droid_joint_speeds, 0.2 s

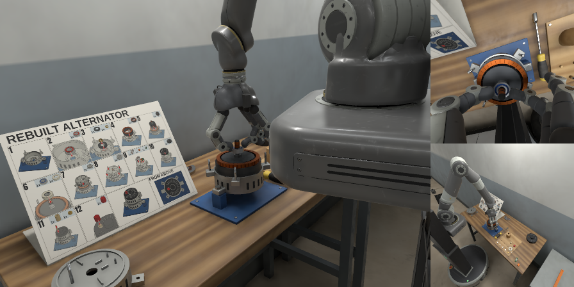R joints 41 26 7 132 -14 27 91, 384 -220 142, 0 0 -100, -57 -82 0, 27, tips 0 -27 158, 30 94 176, 0 23 160, -30 94 176. Torso joints 854. Base. Camera 21 530 433, 47 -82 -31, -88 -48 -7

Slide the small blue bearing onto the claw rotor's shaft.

[-0.01, 0.02, -0.01, 0.00, 0.00, -0.03, 0.01, 0.92, 0.000, 0.000, 0.000, 0.000, 0.000, 0.000, 0.000, 0.000, 0.000, 0.000, 0.000, 0.000, 0.000, 0.000, 0.000, 0.00]
